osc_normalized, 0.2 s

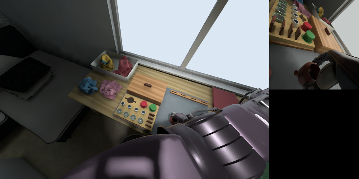R 163 -359 831, 0 -1 -100, 100 9 -1, 52, tips 13 11 104, 20 78 107, 5 74 105, -8 33 49, -18 33 45. Base. Head -21 57. Camera 114 -28 1509, 51 -19 -84, -35 -94 0

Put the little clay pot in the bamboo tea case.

[0.165, 0.139, 0.067, 0.008, -0.003, 0.232, 0.07, 0.000, 0.000, 0.000, 0.000, 0.000, 0.000, 0.000, 0.000, 0.000, 0.001, 0.005, -0.010, -0.002, 0.007, -0.003, 0.000, 0.000, 0.000, 0.000, 0.000]
